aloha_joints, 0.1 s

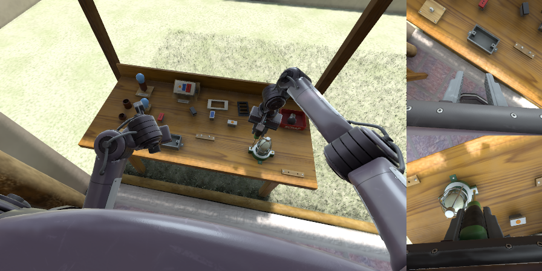R joints 62 8 -59 32 -77 -36 114, 600 -127 175, 0 0 -100, 20 98 0, 29. L joints -12 7 4 127 -52 -95 -102, 419 242 274, 37 20 -91, 48 -88 0, 34. Torso joints 923. Base. Head 11 57. Camera 123 14 840, 53 11 -84, 20 -98 0
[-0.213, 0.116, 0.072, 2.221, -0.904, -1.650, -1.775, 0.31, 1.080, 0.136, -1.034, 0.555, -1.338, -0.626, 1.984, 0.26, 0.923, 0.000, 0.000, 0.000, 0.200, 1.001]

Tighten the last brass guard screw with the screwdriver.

[-0.212, 0.114, 0.072, 2.221, -0.904, -1.652, -1.777, 0.31, 1.047, 0.132, -0.939, 0.555, -1.334, -0.710, 2.427, 0.00, 0.923, 0.000, 0.000, 0.000, 0.199, 1.001]
